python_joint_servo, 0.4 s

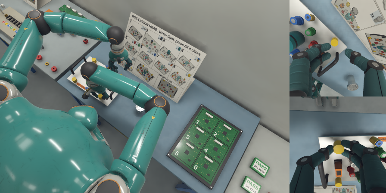R joints 86 9 -72 97 77 -92 8, 297 132 56, 1 3 -100, -8 100 3, 13, tips 0 -16 145, 12 15 146, -12 14 147. L joints 90 52 -77 98 -87 84 19, 464 134 102, 0 0 -100, 70 -71 0, 30, tips 0 24 145, 12 -23 146, -12 -23 146. Torso joints 486. Base. Camera 99 -273 897, 36 24 -90, 60 -80 2
right.servo_j([1.507, 0.160, -1.251, 1.690, 1.339, -1.614, 0.145])
right.gripper.move(0.013)
right.move_thumb(0.000, -0.016, 0.145)
right.move_index(0.012, 0.015, 0.146)
right.move_middle(-0.012, 0.014, 0.147)
left.servo_j([1.567, 0.908, -1.344, 1.710, -1.517, 1.470, 0.329])
left.gripper.move(0.030)
left.move_thumb(0.000, 0.024, 0.145)
left.move_index(0.012, -0.023, 0.146)
left.move_middle(-0.012, -0.023, 0.146)
torso.move(0.486)
base.move(0.000, 0.000, 0.000)

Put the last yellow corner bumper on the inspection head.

right.servo_j([1.500, 0.178, -1.259, 1.739, 1.304, -1.603, 0.173])
right.gripper.move(0.000)
right.move_thumb(0.000, 0.000, 0.138)
right.move_index(0.012, 0.002, 0.141)
right.move_middle(-0.012, 0.000, 0.141)
left.move_thumb(0.000, 0.023, 0.145)
left.move_middle(-0.012, -0.022, 0.146)
